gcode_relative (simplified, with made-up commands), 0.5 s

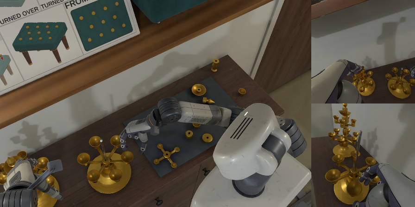R 458 41 185, -20 37 -91, 88 48 0, 44, tips 15 17 124, 24 77 126, 6 76 125, -10 40 66, -21 39 59. L 400 360 521, 0 -34 -94, -100 0 0, 96, tips 15 12 123, 21 -106 124, 4 -106 125, -13 -107 122, -28 -104 102. Base. Camera -28 391 1351, 41 -39 -83, -68 -73 1

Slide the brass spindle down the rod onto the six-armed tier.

T1 G91 G1 X23.6 Y-114.4 Z-5.6 A0.1 B0.3 C-12.3 S43.4
T1 M100 (thumb) 0.6 0.0 0.0
T1 M100 (index) 0.0 0.3 -0.1
T1 M100 (ring) 0.1 -0.3 1.0
T1 M100 (little) -0.3 -0.1 1.0
